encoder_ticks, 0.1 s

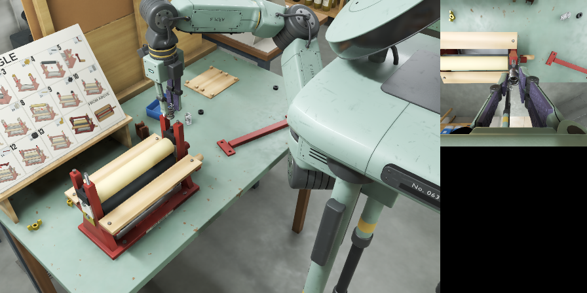R joints 51 116 -65 108 -56 104 68, 610 80 283, -1 -1 -100, 0 -100 1, 21. Torso joints 619. Base. Camera -56 650 928, 48 -56 -67, -76 -65 0
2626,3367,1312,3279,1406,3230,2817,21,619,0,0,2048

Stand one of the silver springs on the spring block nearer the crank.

2632,3347,1290,3314,1385,3202,2826,15,619,0,0,2048
